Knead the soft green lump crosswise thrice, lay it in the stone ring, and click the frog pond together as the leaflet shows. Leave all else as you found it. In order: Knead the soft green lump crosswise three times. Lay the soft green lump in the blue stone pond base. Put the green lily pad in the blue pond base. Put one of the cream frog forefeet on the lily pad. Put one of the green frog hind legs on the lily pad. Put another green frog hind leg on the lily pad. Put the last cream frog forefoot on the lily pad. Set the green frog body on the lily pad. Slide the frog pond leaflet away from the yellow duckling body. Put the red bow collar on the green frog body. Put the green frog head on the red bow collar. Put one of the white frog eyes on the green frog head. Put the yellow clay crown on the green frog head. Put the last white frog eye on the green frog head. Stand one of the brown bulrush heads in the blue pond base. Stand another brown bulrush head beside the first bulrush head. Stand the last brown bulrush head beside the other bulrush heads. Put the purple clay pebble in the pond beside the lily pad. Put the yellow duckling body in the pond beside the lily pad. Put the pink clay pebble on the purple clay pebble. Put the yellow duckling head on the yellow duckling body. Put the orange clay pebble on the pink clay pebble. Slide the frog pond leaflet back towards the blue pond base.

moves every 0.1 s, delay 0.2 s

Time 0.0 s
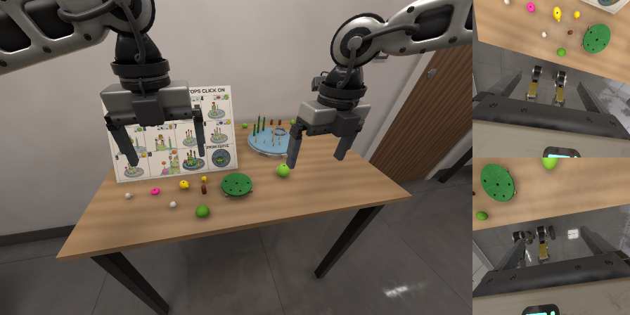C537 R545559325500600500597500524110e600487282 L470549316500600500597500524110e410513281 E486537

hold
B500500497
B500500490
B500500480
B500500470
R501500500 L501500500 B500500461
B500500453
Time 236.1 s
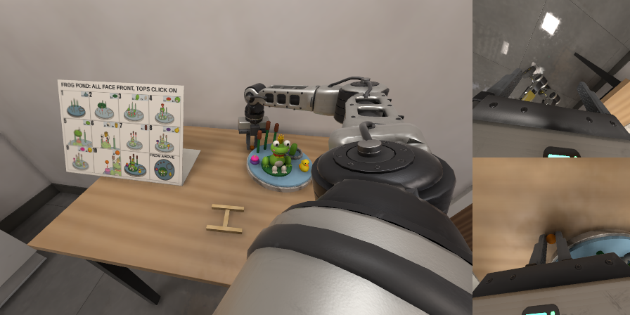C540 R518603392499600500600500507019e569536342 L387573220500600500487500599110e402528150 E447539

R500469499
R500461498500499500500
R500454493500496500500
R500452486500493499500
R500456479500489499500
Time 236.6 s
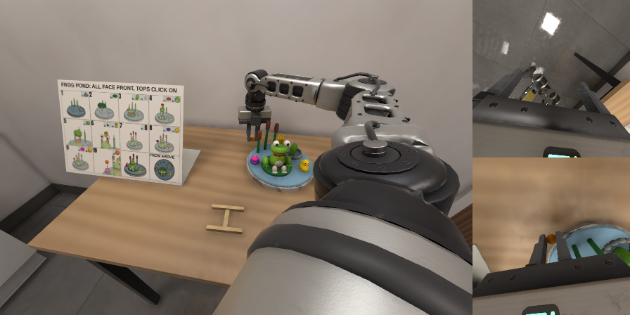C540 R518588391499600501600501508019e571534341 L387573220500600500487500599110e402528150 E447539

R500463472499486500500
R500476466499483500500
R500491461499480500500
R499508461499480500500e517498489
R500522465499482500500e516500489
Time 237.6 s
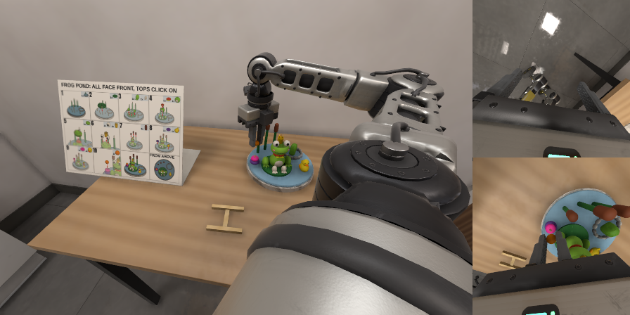C540 R518581363500600500583500555019e583531333 L387573220500600500487500599110e402528150 E447539

hold
hold
hold
R500501500
R500503500500500501500
R500505500
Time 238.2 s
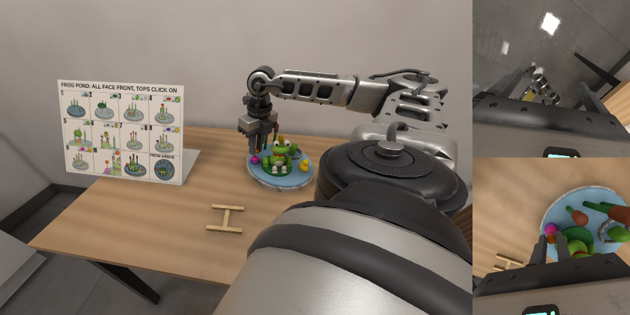C540 R518585363500600500583500556019e583531332 L387573220500600500487500599110e402528150 E447539

R500506500
R500506500
R500505500
R500505500
R500506500
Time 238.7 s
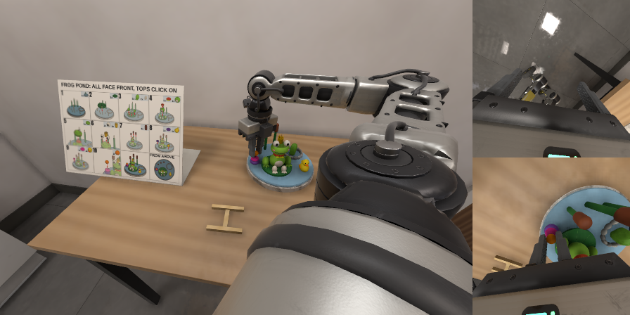C540 R518588363499600500583501556019e583531332 L387573220500600500487500599110e402528150 E447539

R500506500
R500506500
R500504500
hold
hold
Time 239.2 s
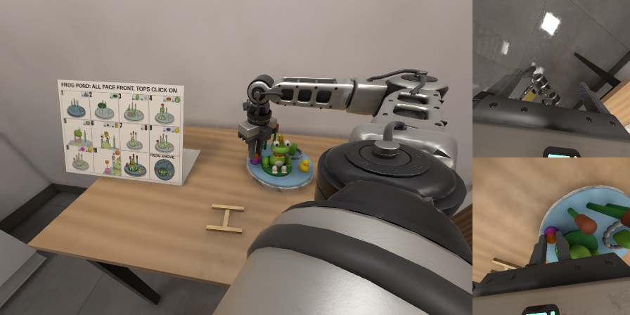C540 R517590363499600500583501556019e583531332 L387573220500600500487500599110e402528151 E447539

R500501499
R500500499
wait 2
R500500499500500500514
R500500499500500500507
R500500500
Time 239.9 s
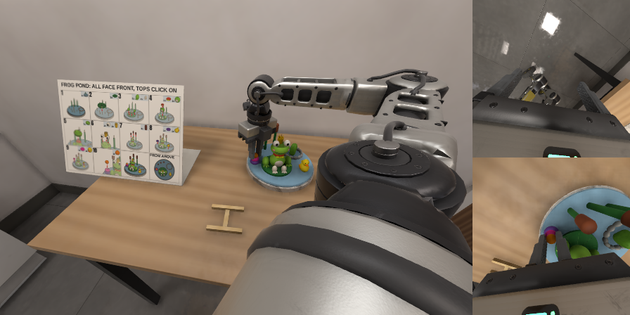C540 R517590363499600500583500556019e583531332 L387573220500600500487500599110e402528150 E447539

hold
R500494501
R499484500
R494474500500503500540
R488466500499508500540
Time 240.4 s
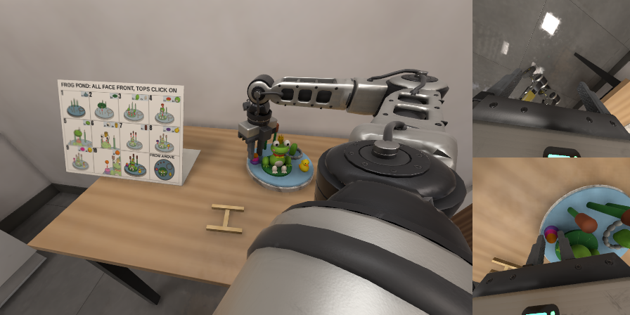C540 R517588363499600500583500556026e583531332 L387573220500600500487500599110e402528150 E447539

R481460500499512500540
R475457500500516500518
R471456499500518499500
R470456499500519499500
R474461500500517500500
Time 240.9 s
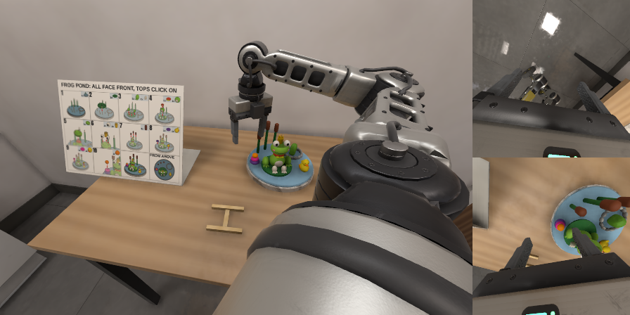C540 R508567363499600500593501538079e572532341 L387573220500600500487500599110e402528150 E447539

R479471500500513500500e474488511 Le501500500
R483478500500511500500e482482506
R487483500500509500500e488482503
R490489500500507500500e491488502
R494495500500504500500
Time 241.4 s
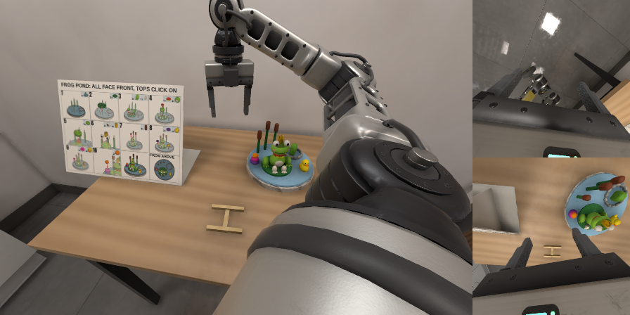C540 R496550362500600500599500512079e558526347 L387573220500600500487500599110e402528150 E447539

hold
R500500500
hold
hold
R500495500e500494500 L500495500e500496500
R500487500e500486500 L500487500e500487500
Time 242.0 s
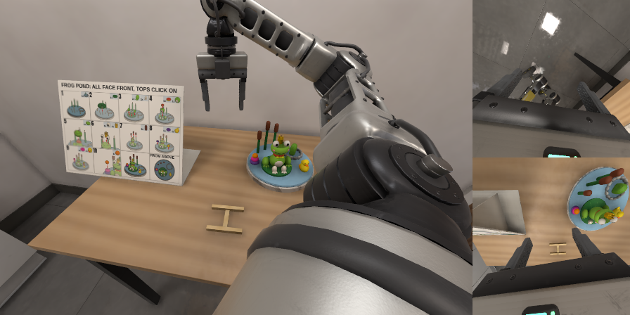C540 R494548362500600500600500507079e557525347 L387573220500600500487500599110e402528150 E447539

R500479500e500479500 L500479500e500479500
R500476500e500477500 L500476500e500477500
R500477500e500477500 L500477500e500477500
R500481500e500479500 L500481500e500479500
R500489500e501487500 L500488500e501487499
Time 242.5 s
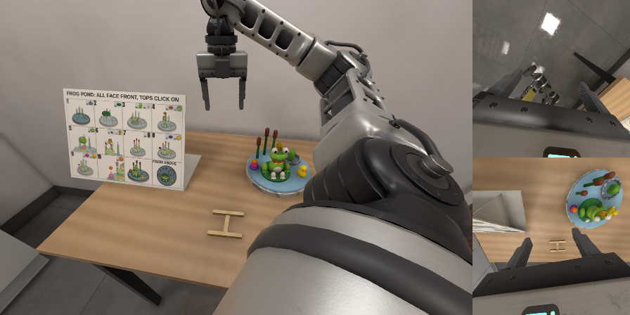C540 R494547362500600500600500507079e557523347 L387573220500600500487500599110e402527150 E447539

hold
hold
B500500501
B500500509
B500500526
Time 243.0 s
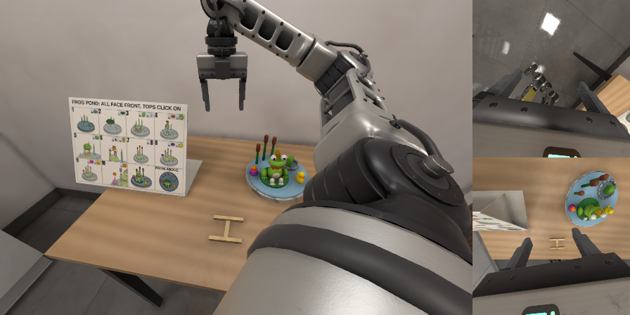C540 R494548362500600500600500507079e557524347 L387573220500600500487500599110e402528150 E447539

R499499500 B500500544
R498499499 B500500554
L500500499 B500500556
B500500549
B500500535
